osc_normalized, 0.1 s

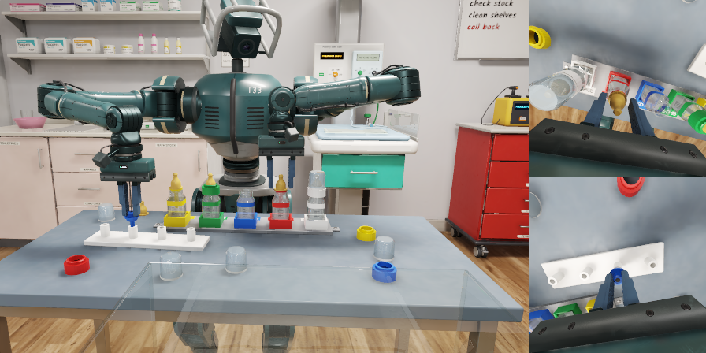R 434 -201 79, 0 0 -100, -1 -100 0, 15. L 322 143 122, 0 1 -100, 7 -100 -1, 39. Base. Camera 1267 150 354, -97 -5 -22, -5 100 1

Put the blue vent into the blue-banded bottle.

[0.000, 0.000, 0.075, 0.000, 0.000, 0.000, 0.80, 0.000, 0.000, 0.050, 0.000, 0.000, 0.000, 0.29, 0.000, 0.000, 0.000]
